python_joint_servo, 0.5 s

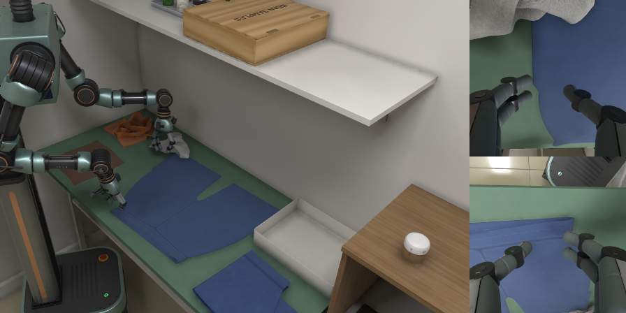R joints -35 -3 117 7 -74 -126, 257 -188 79, 15 16 -98, -55 84 6, 39, tips 0 -29 145, 12 28 147, -12 28 147. L joints 17 -8 69 5 -91 131, 484 124 87, -10 -21 -97, 62 -78 11, 40, tips 0 29 145, 12 -28 147, -12 -28 147. Torso joints 891. Base. Camera 275 -1554 1243, 25 78 -58, 96 -28 4
right.servo_j([-0.605, -0.054, 2.040, 0.128, -1.294, -2.204])
right.gripper.move(0.039)
right.move_thumb(0.000, -0.029, 0.145)
right.move_index(0.012, 0.028, 0.147)
right.move_middle(-0.012, 0.028, 0.147)
left.servo_j([0.302, -0.143, 1.202, 0.079, -1.593, 2.278])
left.gripper.move(0.040)
left.move_thumb(0.000, 0.029, 0.145)
left.move_index(0.012, -0.028, 0.147)
left.move_middle(-0.012, -0.028, 0.147)
torso.move(0.891)
base.move(0.000, 0.000, 0.000)

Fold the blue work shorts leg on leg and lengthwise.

right.servo_j([-0.605, -0.048, 2.039, 0.133, -1.293, -2.202])
right.move_index(0.012, 0.027, 0.146)
right.move_middle(-0.012, 0.027, 0.146)
left.servo_j([0.301, -0.145, 1.203, 0.076, -1.593, 2.279])
left.move_index(0.012, -0.028, 0.146)
left.move_middle(-0.012, -0.028, 0.146)
base.move(0.003, 0.041, -0.025)
